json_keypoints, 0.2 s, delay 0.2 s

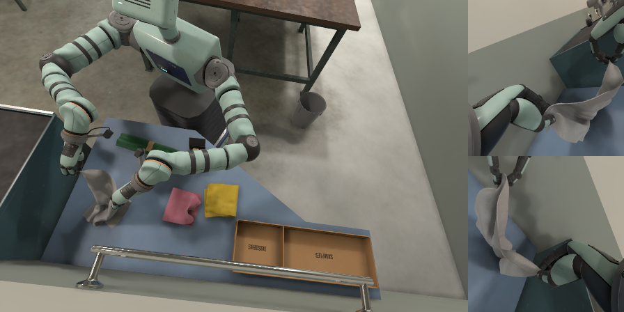R 665 18 175, 21 -13 -97, 95 26 17, 0, tips 13 36 104, 17 48 105, 3 47 105. L 668 207 182, 18 -29 -94, -95 20 -24, 0, tips 13 -35 103, 17 -45 105, 4 -43 104. Base. Camera 674 526 875, -43 -13 -90, -49 86 11
{"right": {"points": [639.7, 33.0, 291.4, 655.1, 15.1, 173.3, 674.1, 20.3, 176.7], "thumb": [12.9, 36.1, 103.5], "index": [17.3, 48.2, 104.8], "middle": [3.2, 46.8, 104.7]}, "left": {"points": [647.0, 240.9, 295.1, 658.7, 208.5, 179.7, 677.7, 204.5, 184.5], "thumb": [12.8, -35.4, 103.2], "index": [17.5, -45.3, 104.8], "middle": [3.8, -43.4, 104.5]}, "base": [0.0, 0.0, 0.000]}

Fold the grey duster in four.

{"right": {"points": [635.8, 31.9, 294.6, 651.7, 14.3, 176.5, 670.7, 19.3, 180.0], "thumb": [13.3, 38.8, 102.5], "index": [17.1, 45.2, 103.7], "middle": [3.4, 45.2, 104.0]}, "left": {"points": [644.8, 241.1, 298.1, 656.5, 208.8, 182.7, 675.6, 204.9, 187.5], "thumb": [13.8, -44.8, 99.6], "index": [16.9, -37.5, 101.6], "middle": [4.0, -40.8, 102.6]}}
